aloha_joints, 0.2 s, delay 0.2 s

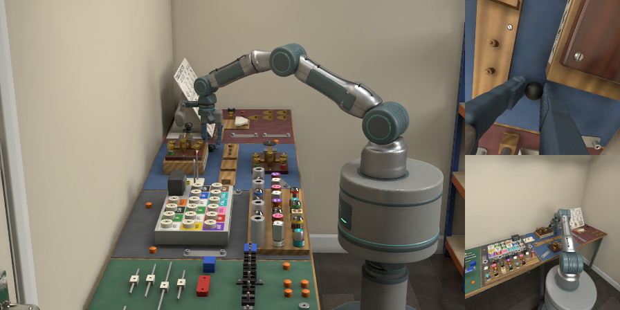R joints 40 59 57 0 63 59, 587 -469 783, 0 -1 -100, 99 -16 1, 28. Torso joints 63. Base. Camera 793 2131 1626, -11 -94 -32, -99 12 -1
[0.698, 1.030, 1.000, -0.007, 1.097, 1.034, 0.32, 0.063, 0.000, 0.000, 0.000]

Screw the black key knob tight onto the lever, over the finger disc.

[0.702, 0.948, 1.005, -0.003, 1.172, 0.989, 0.26, 0.063, 0.000, 0.000, 0.000]
